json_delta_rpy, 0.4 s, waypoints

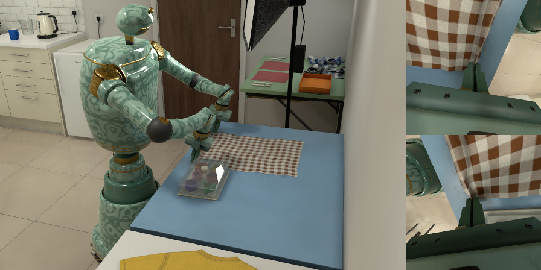R 379 -94 804, -26 1 -96, 96 -4 -26, 2. L 395 232 803, -25 1 -97, -97 5 25, 2. Base. Camera 830 -1545 1638, -25 87 -43, 96 26 -2

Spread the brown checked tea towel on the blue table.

{"right": {"position": {"x": 1.4, "y": -0.1, "z": -3.7}, "rotation": {"roll": -0.2, "pitch": -4.5, "yaw": 0.0}}, "left": {"position": {"x": 0.1, "y": 0.2, "z": -3.9}, "rotation": {"roll": -0.2, "pitch": -4.7, "yaw": 0.0}, "grip": 0.03}, "base": {"forward": -0.1, "left": 0.2, "turn_left": 0.0}}
